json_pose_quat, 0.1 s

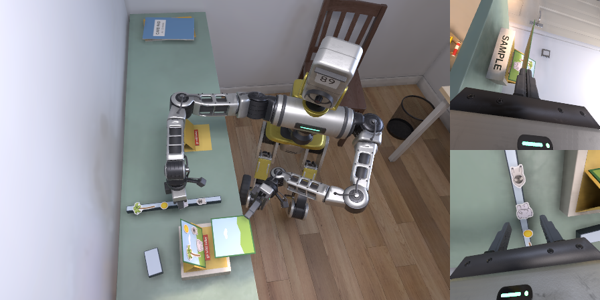R 442 -431 86, 0 0 -100, 91 42 0, 60. L 458 -168 99, 90 -43 0, 0 0 100, 0. Base. Camera 892 -221 1142, -55 -7 -83, -21 98 6
{"right": {"position": [0.442, -0.431, 0.086], "rotation": [0.000, 0.540, 0.842, -0.001], "gripper": 0.060}, "left": {"position": [0.458, -0.168, 0.099], "rotation": [0.598, 0.598, 0.379, 0.375], "gripper": 0.000}, "base": [0.000, 0.000, 0.000]}

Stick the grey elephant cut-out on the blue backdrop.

{"right": {"position": [0.442, -0.431, 0.079], "rotation": [0.000, 0.538, 0.843, -0.001]}, "left": {"position": [0.459, -0.167, 0.100]}}
